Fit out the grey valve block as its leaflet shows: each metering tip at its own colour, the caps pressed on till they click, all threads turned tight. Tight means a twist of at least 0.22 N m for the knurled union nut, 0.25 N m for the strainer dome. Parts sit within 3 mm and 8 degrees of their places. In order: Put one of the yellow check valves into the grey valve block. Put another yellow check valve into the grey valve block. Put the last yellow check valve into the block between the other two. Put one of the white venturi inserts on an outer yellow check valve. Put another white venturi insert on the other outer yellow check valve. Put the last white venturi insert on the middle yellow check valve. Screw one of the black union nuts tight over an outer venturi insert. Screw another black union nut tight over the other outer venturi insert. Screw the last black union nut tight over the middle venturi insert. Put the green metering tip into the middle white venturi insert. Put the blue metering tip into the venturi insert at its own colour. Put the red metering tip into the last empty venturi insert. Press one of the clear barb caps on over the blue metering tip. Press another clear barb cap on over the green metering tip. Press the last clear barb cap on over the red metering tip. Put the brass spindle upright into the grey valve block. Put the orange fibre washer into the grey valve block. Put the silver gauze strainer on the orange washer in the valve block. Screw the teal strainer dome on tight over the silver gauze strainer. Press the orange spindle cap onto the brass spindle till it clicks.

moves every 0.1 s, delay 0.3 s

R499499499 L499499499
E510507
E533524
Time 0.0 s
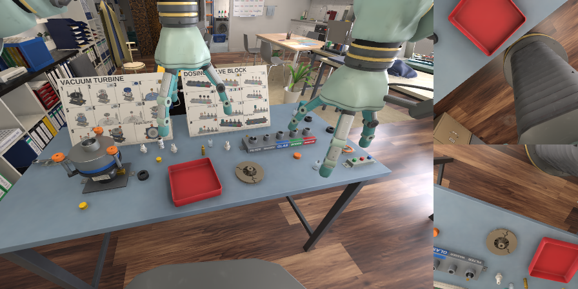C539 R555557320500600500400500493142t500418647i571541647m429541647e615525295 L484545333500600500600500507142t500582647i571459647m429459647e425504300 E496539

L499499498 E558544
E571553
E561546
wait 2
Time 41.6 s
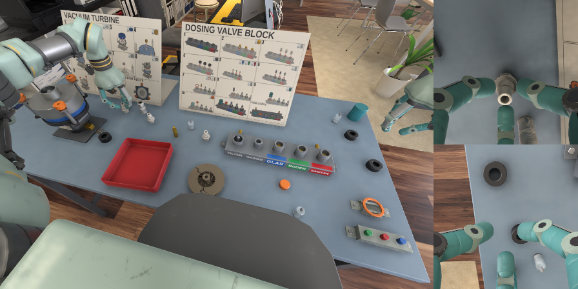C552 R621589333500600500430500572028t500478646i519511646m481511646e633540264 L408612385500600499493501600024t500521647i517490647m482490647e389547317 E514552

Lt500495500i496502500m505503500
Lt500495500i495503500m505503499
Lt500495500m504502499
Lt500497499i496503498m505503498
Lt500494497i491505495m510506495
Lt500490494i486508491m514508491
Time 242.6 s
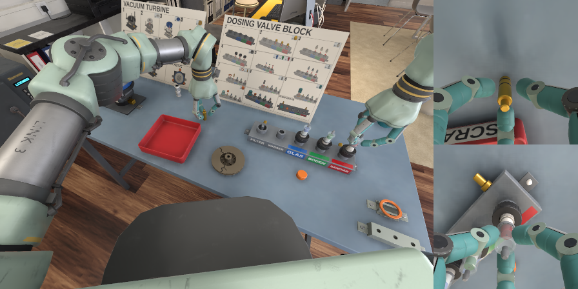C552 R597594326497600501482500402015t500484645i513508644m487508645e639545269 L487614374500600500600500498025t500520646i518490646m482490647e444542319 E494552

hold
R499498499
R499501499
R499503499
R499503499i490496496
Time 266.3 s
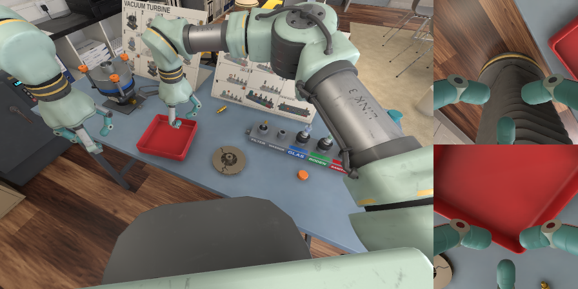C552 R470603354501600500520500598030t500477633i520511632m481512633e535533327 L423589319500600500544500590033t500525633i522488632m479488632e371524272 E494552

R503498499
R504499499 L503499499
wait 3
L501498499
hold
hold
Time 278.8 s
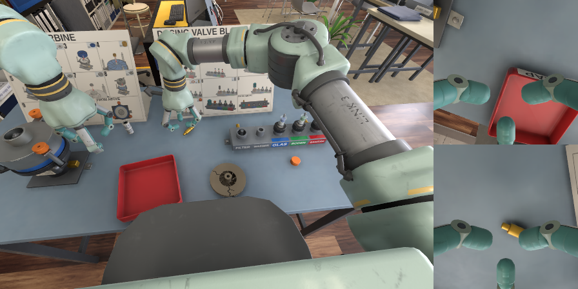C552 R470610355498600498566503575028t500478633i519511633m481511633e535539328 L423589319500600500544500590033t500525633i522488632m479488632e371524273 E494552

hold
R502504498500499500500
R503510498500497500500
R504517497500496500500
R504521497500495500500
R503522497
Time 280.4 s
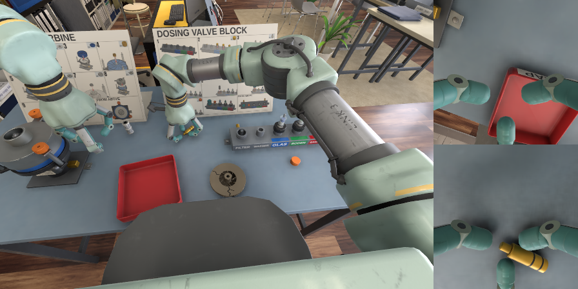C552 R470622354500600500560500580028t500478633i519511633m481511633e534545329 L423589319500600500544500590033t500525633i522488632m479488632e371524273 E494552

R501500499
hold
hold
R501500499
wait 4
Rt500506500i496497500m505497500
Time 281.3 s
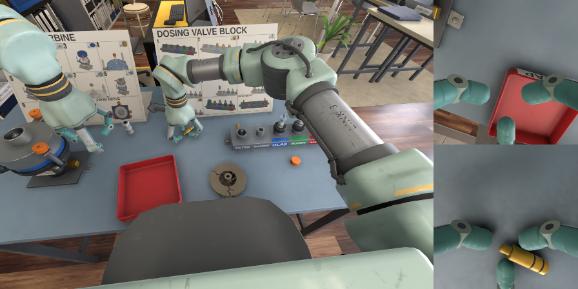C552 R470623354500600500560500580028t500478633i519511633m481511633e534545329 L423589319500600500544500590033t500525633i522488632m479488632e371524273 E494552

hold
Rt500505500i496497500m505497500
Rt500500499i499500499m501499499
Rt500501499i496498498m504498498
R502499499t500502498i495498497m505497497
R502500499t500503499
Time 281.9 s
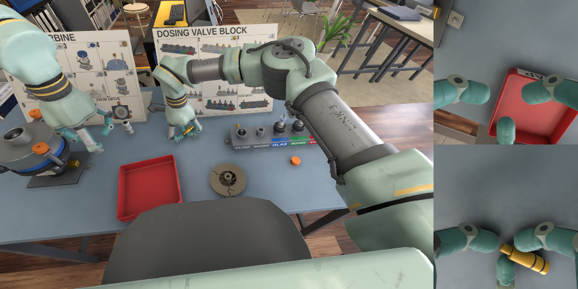C552 R470623354500600500560500580017t500484633i515508633m486508633e534546329 L423589319500600500544500590033t500525633i522488632m479488632e371524273 E494552

Ri496498498
R501500498
R501500498
hold
hold
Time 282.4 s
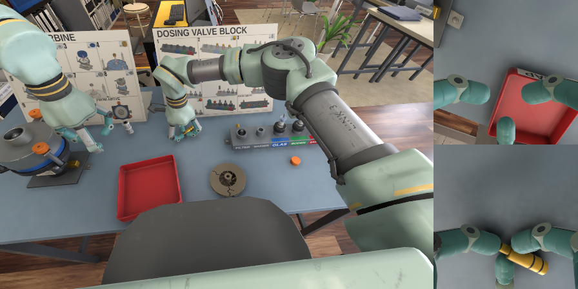C552 R470623354500600500560500580013t500486631i513507631m488506632e534546329 L423589319500600500544500590033t500525633i522488632m479488632e371524273 E494552

hold
hold
R501500499
hold
hold
hold
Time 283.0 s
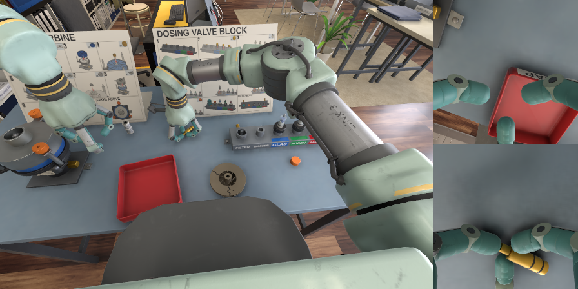C552 R470623354500600500560500580012t500486631i513507631m488506632e534546329 L423589319500600500544500590033t500525633i522488632m479488632e371524273 E494552

R501499499i496500499
hold
hold
hold
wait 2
R501501499
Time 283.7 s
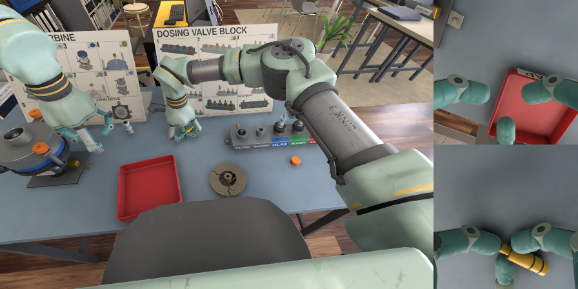C552 R470623354500600500560500580012t500486631i513507631m488506631e534546329 L423589319500600500544500590033t500525633i522488632m479488632e371524273 E494552

R501502499
R501503499
R502503498
R502503498m503500499
R502504498
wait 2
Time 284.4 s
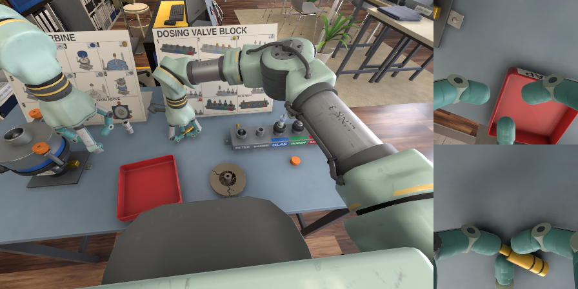C552 R470623354500600500560500580012t500486631i513507631m488506631e534546329 L423589319500600500544500590033t500525633i522488632m479488632e371524273 E494552

R501503499499502500500
R500501499499506500500
R499500500499511500500m503500500
R498500501500518500500
R497500502500522500500i497500499
R496500502500525500500t500501499
R495500503500526500500
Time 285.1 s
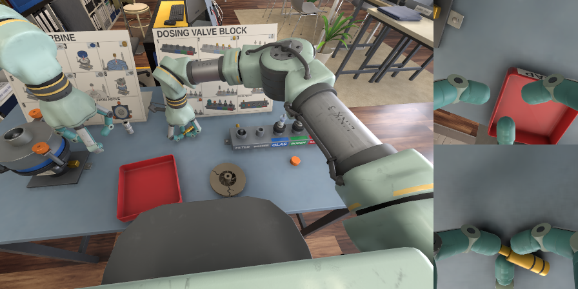C552 R470623354500600500565500576012t500486631i513506631m487506631e533546329 L423589319500600500544500590033t500525633i522488632m479488632e371524273 E494552

R495500503500527500500
R496499503500527500500
R496500503500527500500
R496500502501526500500
R496500502501526500500
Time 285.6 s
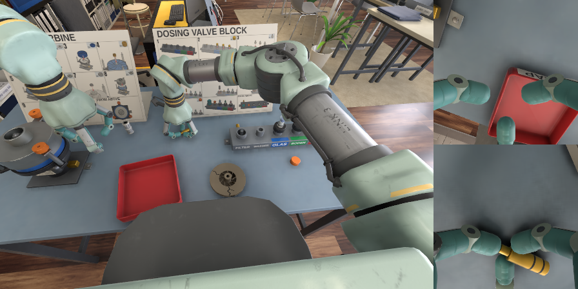C552 R468623356500600499586500551012t500486631i513507631m487506631e531547328 L423589319500600500544500590033t500525633i522488632m479488632e371524273 E494552

R495500502501526500500
R495500503500527500500
R495500503500527501500i496500499
R496500503500527501500
R496500503500527500500
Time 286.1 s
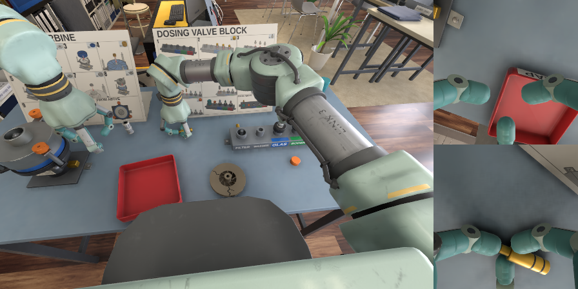C552 R466623357500600500598500518012t500486630i513507631m487507632e528548327 L423589319500600500544500590033t500525633i522488632m479488632e371524273 E494552

R496500503500527500500
R496500503500526500500
R496500503501526500500
R496499502501524500500
R497500502501521500500
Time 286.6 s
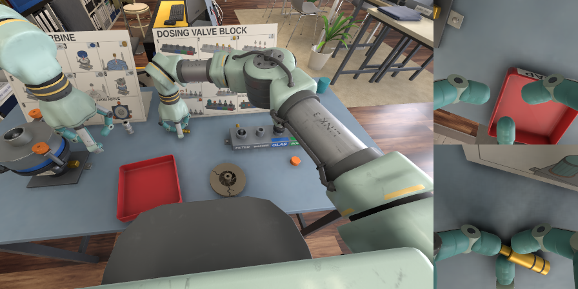C552 R464623358500600499598500482012t500486630i513507631m487507632e526549327 L423589319500600500544500590033t500525633i522488632m479488632e371524273 E494552

R498500501500515500500m503498499
R499500500500509500500i496500498
hold
hold
hold
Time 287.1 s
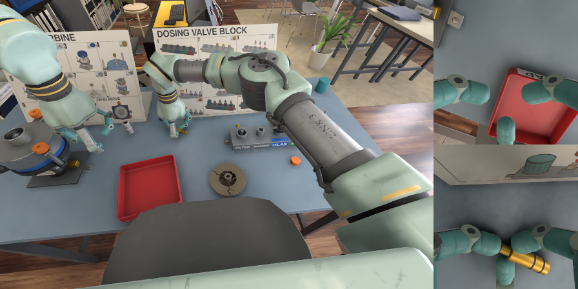C552 R462623360500600500590500456012t500486630i513507631m487506632e523550326 L423589319500600500544500590033t500525633i522488632m479488632e371524273 E494552

Rm503499499
hold
R502498499501500503500
R502496498504500507500
R503494498506500512500m504499498
R504492498508500516500
R504492498508500516500
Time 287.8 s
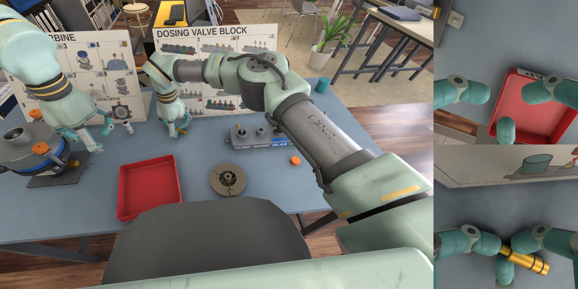C552 R462623360500600500589500454012t500486630i513507631m487506632e523550326 L423589319500600500544500590033t500525633i522488632m479488632e371524273 E494552

hold
hold
hold
hold
R501498498
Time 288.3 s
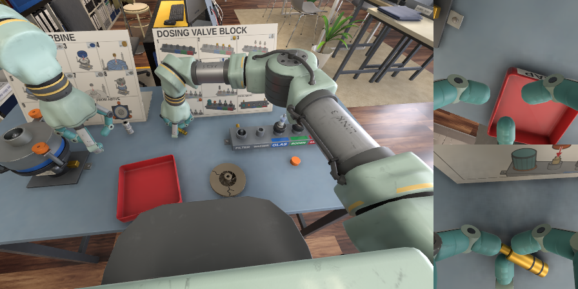C552 R462621359483598509587519455012t500486630i513507631m487506632e537551329 L423589319500600500544500590033t500525633i522488632m479488632e371524273 E494552

hold
hold
Rm505499497
R502498499501501503500
R502496499503501507500
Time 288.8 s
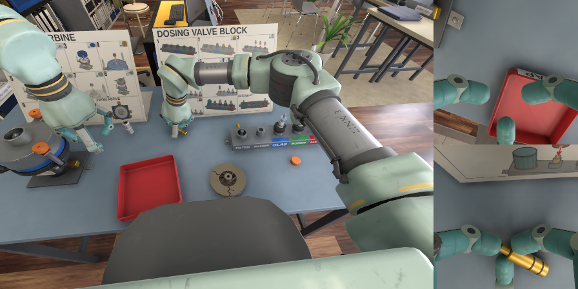C552 R462621359481598509587521455012t500486630i513507631m487506632e539551330 L423589319500600500544500590033t500525633i522488632m479488632e371524272 E494552

R504494498506501512500i497499499
R505492497509500517500
R507491496511500520500t500500501
R507490496512500522500
R508490496512500523500
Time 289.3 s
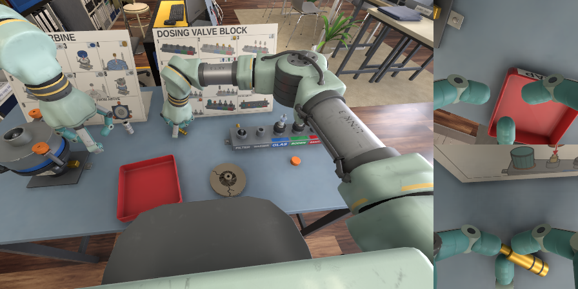C552 R462620359476596512585527455012t500486630i513507631m487506632e543552330 L423589319500600500544500590033t500525633i522488632m479488632e371524273 E494552

R508491495512500523500
R508492494512500523500t500500499
R508492494512499524500
R509493494512499524500
R509494495512499524500
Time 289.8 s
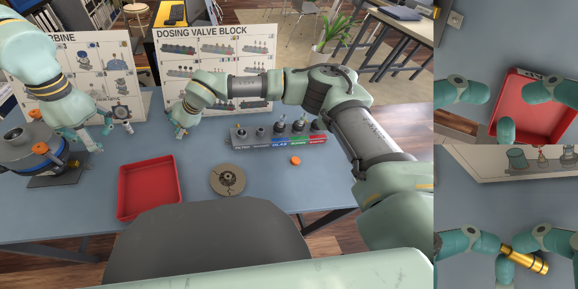C552 R464617359451583526574556461013t500486631i513507632m487506632e562560330 L423589319500600500544500590033t500525633i522488632m479488632e371524272 E494552

R509495494512500523500m504499498
R509496494512500523500
R509496494512500523500
R509497494511500522500e521559464
R509498495511500521500e515560461
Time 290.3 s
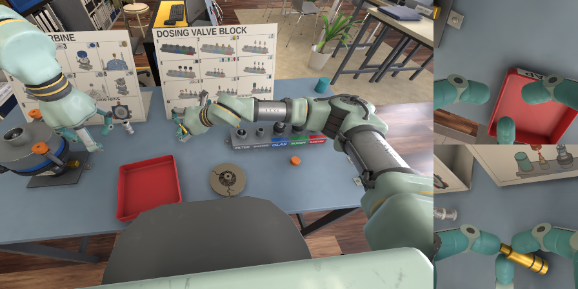C552 R466614358428559537552581473013t500486631i513507632m487506632e578576324 L423589319500600500544500590033t500525633i522488632m479488632e370524272 E494552

R508499495510500519500e509558460
R508499497509501516500e504550464
R506499497507501512500e501538470
R504500498505501509500e499526479
Re499514488
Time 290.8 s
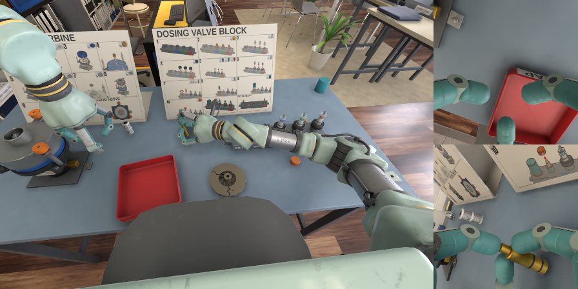C552 R468613356415530543527595486013t500486631i513507632m487506632e586599311 L423589319500600500544500590033t500525633i522488632m479488632e370524273 E494552

R501499499500500500500
R501498499
hold
hold
hold
Ri497499498
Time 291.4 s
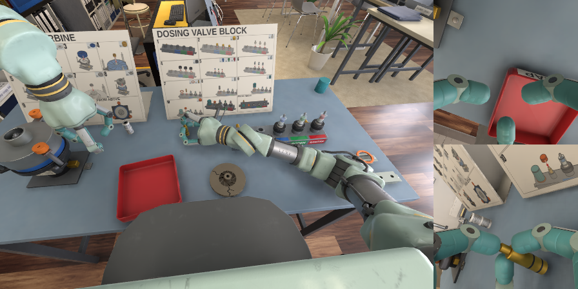C552 R470612356413521545518598491013t500486631i513507632m487506632e587606305 L423589319500600500544500590033t500525633i522488632m479488632e371524273 E494552

Rt500498501i499500499m501501499
Rt500494501i504503500m496504500
Rt500491502i507505501m492506501
Ri507505501m492505501
Rm495503501
Ri502501500
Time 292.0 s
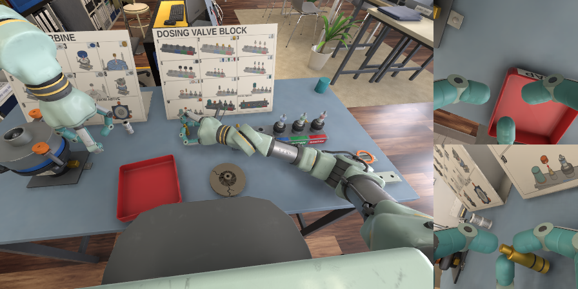C552 R470612356413520545518598491019t500482632i515508632m485508632e587606305 L423589319500600500544500590033t500525633i522488632m479488632e371524273 E494552

hold
hold
hold
hold
hold
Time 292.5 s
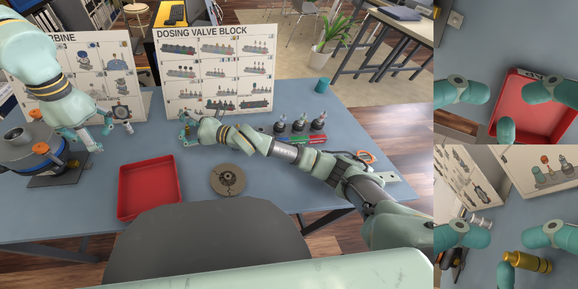C552 R470612356413520545518598491032t500476633i521512632m479512633e587606305 L423589319500600500544500590033t500525633i522488632m479488632e371524273 E494552

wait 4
R500495498499500499500
R500490498498500497500e498491508
R500482499496500493500e497483515
R500476499495500490500
R500470499492499485500
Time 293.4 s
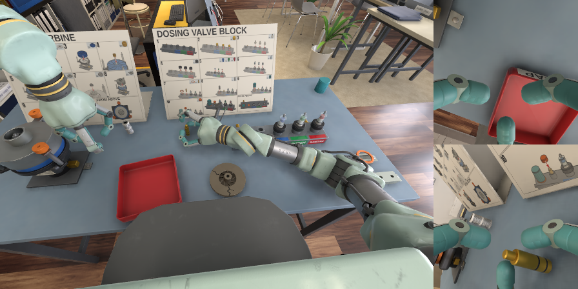C552 R470611356413521545519598490032t500476633i521512632m479512633e587606305 L423589319500600500544500590033t500525633i522488632m479488632e370524273 E494552

R500468498490499481500
R501467498487499476500e488422544
R502471498485500472500e481411543
R503476498483500468500
R504481498482500465500
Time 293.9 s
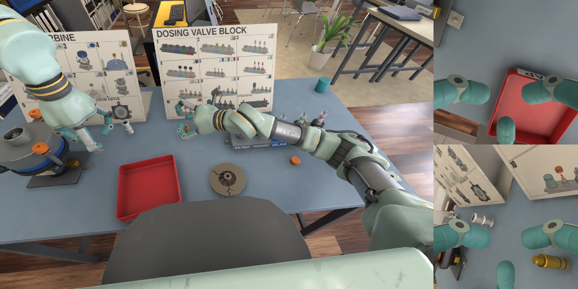C552 R469602356418539542534592482032t500476633i521512632m479512633e585595314 L423589319500600500544500590033t500525633i522488632m479488632e370524273 E494552

R503486498481500463500
R503490498481500462500
R503494498481500463500
R503497497481500464500
R502499497482500467500
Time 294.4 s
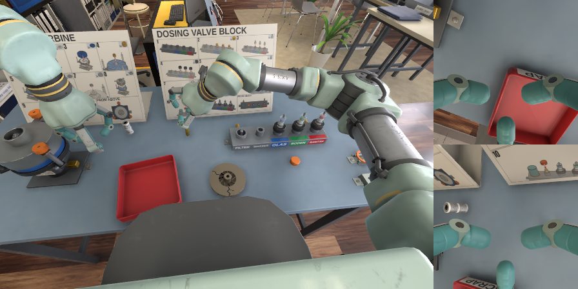C552 R471596356444578529569563464032t500476633i521512632m479512633e575562328 L423589319500600500544500590033t500525633i522488632m479488632e370524273 E494552

R502500497484500470500
R501500498487500475500
R501500498490500480500
R501499499494500487500
hold
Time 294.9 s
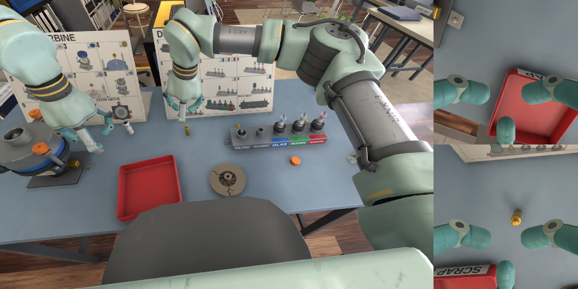C552 R473597355485599507587516454032t500476633i521512632m479512633e551540330 L423589319500600500544500590033t500525633i522488632m479488632e371524272 E494552

hold
hold
hold
hold
Rt500499500
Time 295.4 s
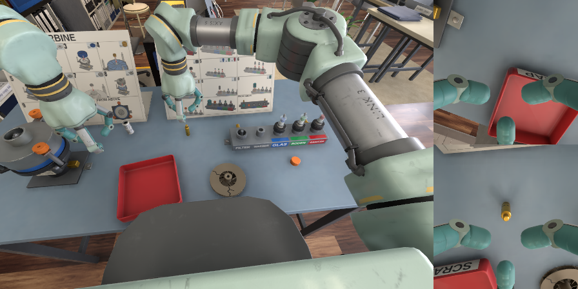C552 R473597354500600500589500454032t500476633i521512632m479512633e539535328 L423589319500600500544500590033t500525633i522488632m479488632e371524273 E494552

Rt500493506i506504506m494504506
Rt500477513i521512514m479512514
Rt500458515i534520515m466520515
Rt500457508i538522508m461522508
Rt500466500
Ri517510497m483510497
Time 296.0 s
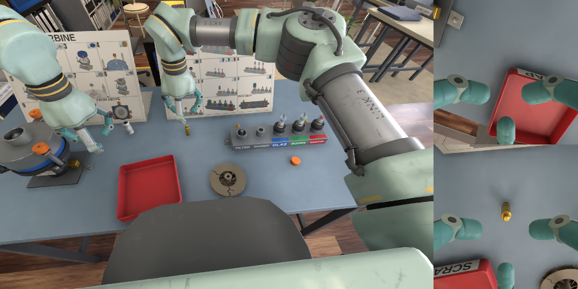C552 R473597354500600500589500454063t500461643i534520643m466520644e539535328 L423589319500600500544500590033t500525633i522488632m479488632e371524273 E494552

Ri509505498
Ri505503499
hold
R501499499t500508500i494497500m505497500 L501499502
Rt500513500i489494500m510494500 L500499510
